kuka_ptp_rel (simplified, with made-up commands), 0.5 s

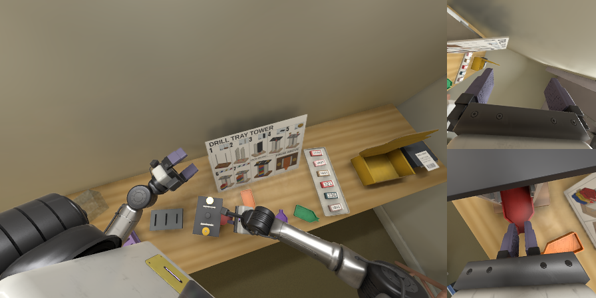R joints 49 26 -109 109 -124 44 -29, 238 7 94, -24 45 -86, 88 47 0, 14. L joints -44 2 9 139 89 -20 25, 293 236 317, 96 -26 4, 3 27 96, 94. Torso joints 681. Base. Camera 208 33 866, 32 22 -92, 56 -83 0

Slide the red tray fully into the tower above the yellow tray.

R: PTP_REL {A1 -1.55, A2 -2.62, A3 0.63, A4 -0.48, A5 -2.34, A6 1.60, A7 2.70}
R: GRIP(30.1)
